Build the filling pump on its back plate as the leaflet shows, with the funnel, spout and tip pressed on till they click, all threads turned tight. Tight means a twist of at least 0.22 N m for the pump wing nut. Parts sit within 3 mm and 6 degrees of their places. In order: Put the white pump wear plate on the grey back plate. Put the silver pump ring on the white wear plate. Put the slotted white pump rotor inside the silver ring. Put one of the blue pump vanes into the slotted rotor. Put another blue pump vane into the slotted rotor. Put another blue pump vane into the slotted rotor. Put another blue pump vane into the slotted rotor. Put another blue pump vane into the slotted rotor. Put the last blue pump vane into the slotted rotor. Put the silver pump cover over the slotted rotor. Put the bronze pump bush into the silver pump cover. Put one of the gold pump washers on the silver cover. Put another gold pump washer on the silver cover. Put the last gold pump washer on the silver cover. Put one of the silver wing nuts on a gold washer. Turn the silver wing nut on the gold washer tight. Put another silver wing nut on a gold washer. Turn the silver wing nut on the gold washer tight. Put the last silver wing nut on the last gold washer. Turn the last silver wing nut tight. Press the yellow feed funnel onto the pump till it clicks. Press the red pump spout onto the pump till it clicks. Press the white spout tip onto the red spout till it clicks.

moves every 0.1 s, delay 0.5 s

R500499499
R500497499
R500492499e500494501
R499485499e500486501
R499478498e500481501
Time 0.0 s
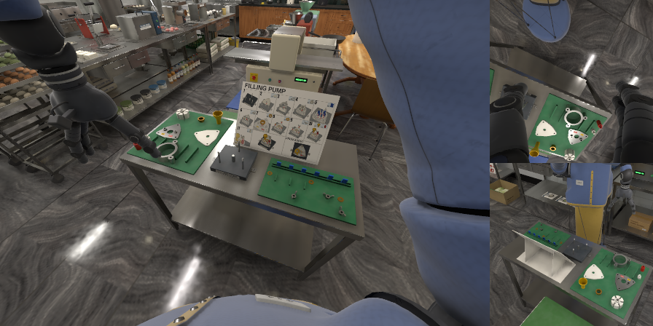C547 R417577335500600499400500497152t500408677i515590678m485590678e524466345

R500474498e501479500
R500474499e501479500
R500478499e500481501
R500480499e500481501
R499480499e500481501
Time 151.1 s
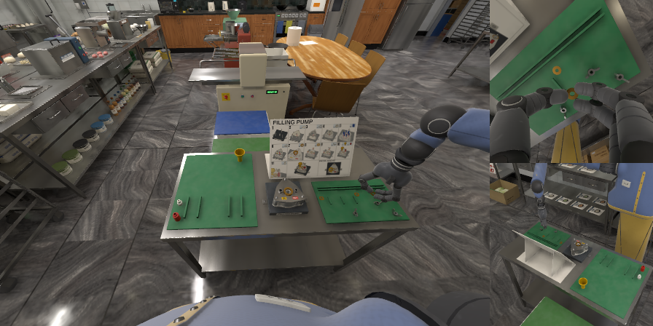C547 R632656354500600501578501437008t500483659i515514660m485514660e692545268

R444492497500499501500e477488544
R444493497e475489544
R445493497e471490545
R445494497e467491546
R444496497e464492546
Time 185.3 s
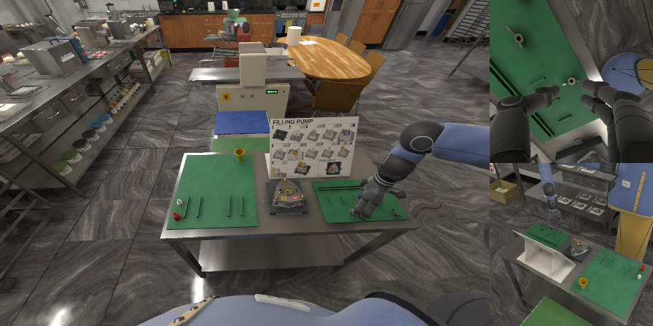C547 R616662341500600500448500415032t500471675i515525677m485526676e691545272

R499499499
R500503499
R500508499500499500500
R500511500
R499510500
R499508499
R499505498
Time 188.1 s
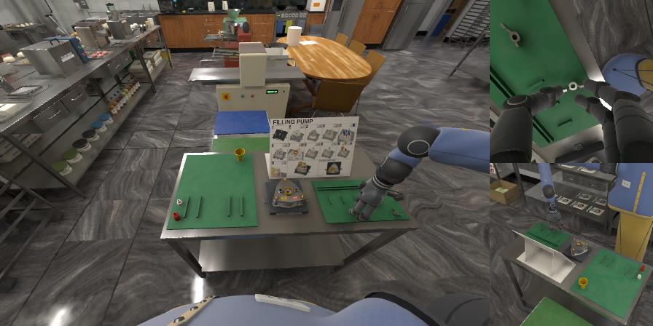C547 R616665341500600500449500414025t500475676i515529679m485516676e691546272

hold
R497493500
R493487500500499500500
R485484501500497500500
R477482503500495500500e493488519
R468480506499492499500
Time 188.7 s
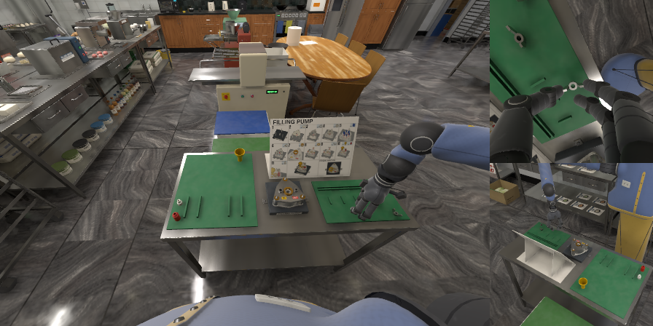C547 R616663341500600500449500414025t500475676i515529679m485515676e691546271

R460479507499489499500
R455482507499488500500
R454483507499487500500e479481544
R453485507499486500500e475479546
R451486508499485500500e473480546
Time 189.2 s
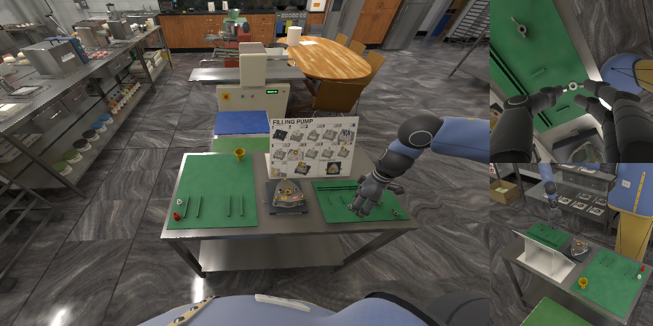C547 R610657342500600500452500412025t500475676i515529679m485515676e689542276

R453489507498486501500e470484543
R455491507499487501500
R460494506499489501500
R465496505499491500500
R472499504500493500500
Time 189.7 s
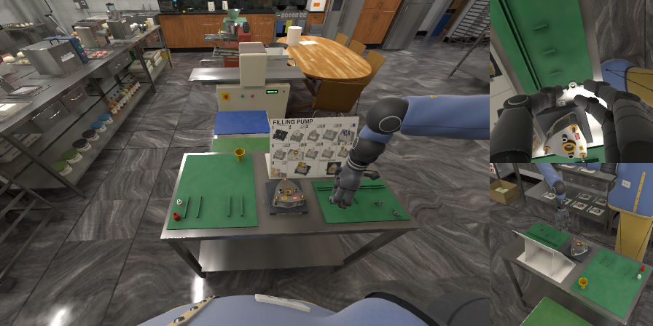C547 R587648347501600499474499403025t500475676i515529679m485515676e677530303

R478502503500495501500
R486504501500497501500
R493505500
R497502499
R498500499
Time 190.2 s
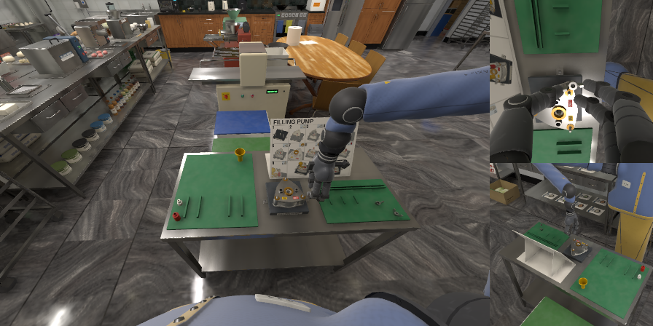C547 R565644351502600496497496400025t500475676i515529679m485515676e660523326

hold
hold
hold
hold
hold
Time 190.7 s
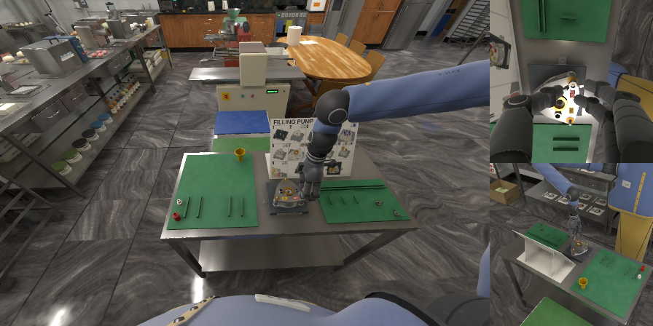C547 R558646352502600496502496400025t500475676i515529679m485515676e655524332

hold
Ri500484495
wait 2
R499501499
R499503499e501501499
R499503499
R499502499
R499502499
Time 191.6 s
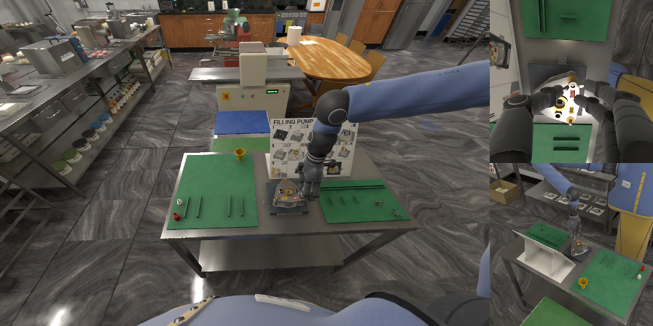C547 R558646352501600497502496400025t500475676i515529678m485515676e655524332

R499502499
hold
hold
hold
hold
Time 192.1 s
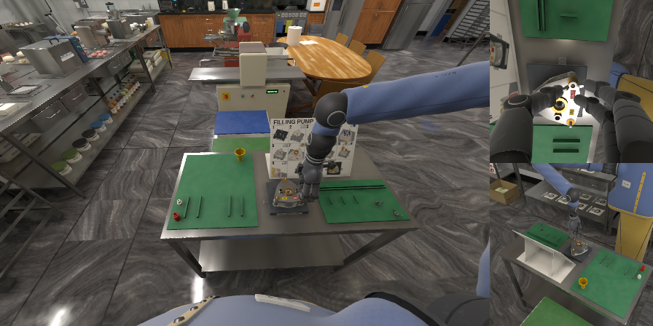C547 R558648352501600497502496400025t500475676i515529678m485515676e654524333

hold
R499500499
R499502499
R499503499
R499502499t500507498i500488497
R499500499t500502499i500496499
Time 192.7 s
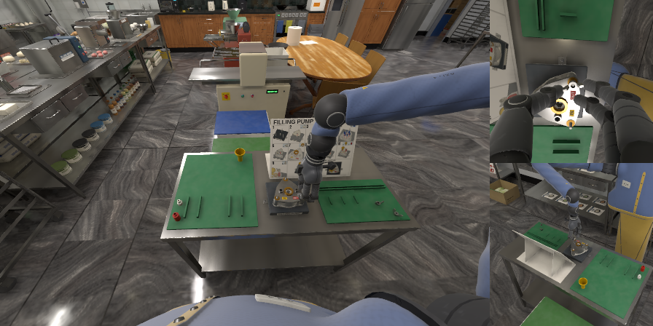C547 R558649352501600496502496400025t500475676i515529678m485515676e654525333

Rt500499500i500501500m500501500
Rt500498500i500502500m500502500
Rt500497500i500503500m500504500
Rt500495500i500503500m500505500
Rt500491500i500506499m500514501
